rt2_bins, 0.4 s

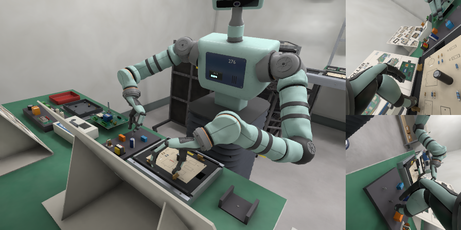R 520 -138 46, 44 0 -90, -1 100 0, 4, tips 12 27 104, 13 51 105, 5 37 62. L 613 111 60, 44 -14 -89, -61 68 -41, 50, tips 13 -9 105, 17 -71 105, 3 -71 105. Camera 972 413 448, -70 -56 -43, -65 76 7

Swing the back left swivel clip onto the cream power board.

0 128 128 128 128 128 128 239 128 128 128 128 128 128 128 128 128 130 119 140 128 128 128 87 128 130 128 128 128 128 128 128 128
